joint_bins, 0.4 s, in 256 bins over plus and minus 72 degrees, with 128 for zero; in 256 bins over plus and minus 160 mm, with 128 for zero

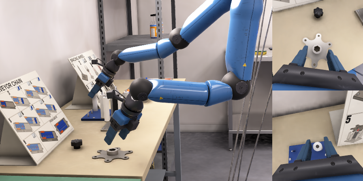R joints 12 43 38 12 -43 161, 791 -327 98, 63 2 -78, 3 -100 0, 40. L joints 22 0 99 29 -78 126, 524 284 70, 50 -30 -81, -51 -86 0, 61. Torso joints 796. Base. Camera 145 1691 517, 20 -96 -19, -98 -20 -5

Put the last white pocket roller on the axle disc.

128 129 127 128 128 128 27 128 128 128 128 128 128 164 128 128 128 128
